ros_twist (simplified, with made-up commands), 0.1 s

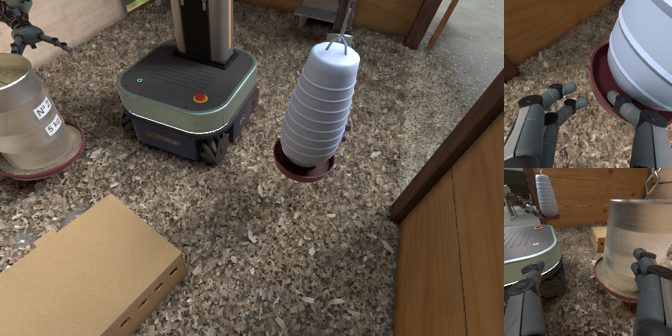R 245 -391 326, 41 89 -19, 91 -41 6, 126, tips 0 -75 146, 12 74 147, -12 74 147. L 160 549 248, 72 24 -65, 47 -86 20, 36, tips 0 37 145, 12 -25 146, -12 -7 146. Camera 817 533 825, -62 -20 -76, -37 93 6

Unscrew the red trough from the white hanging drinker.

right_twist: {linear: {x: 0.000, y: 0.000, z: 0.000}, angular: {x: 0.00, y: 0.00, z: 0.00}}
right_gripper: {position: 0.126}
right_thumb: {thumb_x: 0.000, thumb_y: 0.000, thumb_z: 0.000}
right_index: {index_x: 0.000, index_y: 0.000, index_z: 0.000}
right_middle: {middle_x: 0.000, middle_y: 0.000, middle_z: 0.000}
left_twist: {linear: {x: -0.007, y: -0.060, z: -0.002}, angular: {x: -0.01, y: 0.00, z: 0.67}}
left_gripper: {position: 0.035}
left_thumb: {thumb_x: 0.000, thumb_y: 0.000, thumb_z: 0.000}
left_index: {index_x: 0.000, index_y: 0.000, index_z: 0.000}
left_middle: {middle_x: 0.000, middle_y: 0.000, middle_z: 0.000}
